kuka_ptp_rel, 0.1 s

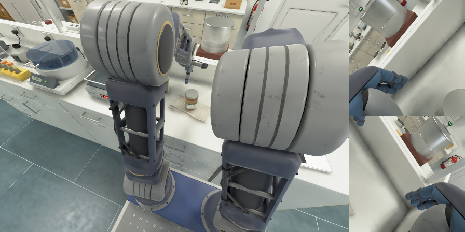R joints -80 18 -83 113 -136 -33 142, 662 -45 247, 0 0 -100, 98 17 0, 81, tips 13 -11 103, 18 87 105, 3 89 106, -10 90 102. L joints 9 9 6 113 -4 21 5, 691 158 217, 0 0 -100, -100 -9 0, 81, tips 13 10 103, 18 -88 105, 4 -90 105, -10 -90 102. Torso joints 553. Camera 132 26 636, 57 21 -80, 35 -94 0

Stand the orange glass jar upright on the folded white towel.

L: PTP_REL {A1 1.51, A2 -0.12, A3 0.28, A4 -1.51, A5 1.74, A6 1.66, A7 -2.59}
